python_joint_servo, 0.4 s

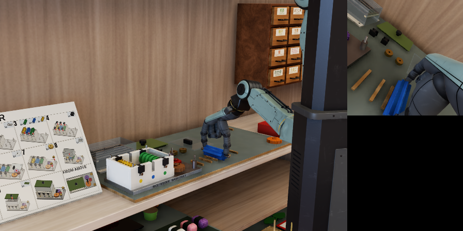R joints -16 -11 120 11 -72 -18, 462 166 57, 2 1 -100, 83 55 2, 55, tips 20 5 149, 20 106 150, 8 52 83, -14 49 74. Torso joints 701. Base. Camera -1117 628 579, 95 -18 -24, -19 -98 1
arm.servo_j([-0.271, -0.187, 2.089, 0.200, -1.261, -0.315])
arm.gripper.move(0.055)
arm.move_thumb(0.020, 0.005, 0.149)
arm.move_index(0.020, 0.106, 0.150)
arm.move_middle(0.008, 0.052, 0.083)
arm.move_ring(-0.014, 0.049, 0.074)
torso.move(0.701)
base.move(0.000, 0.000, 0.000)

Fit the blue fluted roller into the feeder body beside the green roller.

arm.servo_j([-0.270, -0.186, 2.102, 0.201, -1.273, -0.314])
arm.gripper.move(0.041)
arm.move_thumb(0.021, 0.030, 0.148)
arm.move_index(0.022, 0.082, 0.149)
arm.move_middle(0.008, 0.052, 0.078)
arm.move_ring(-0.014, 0.050, 0.070)
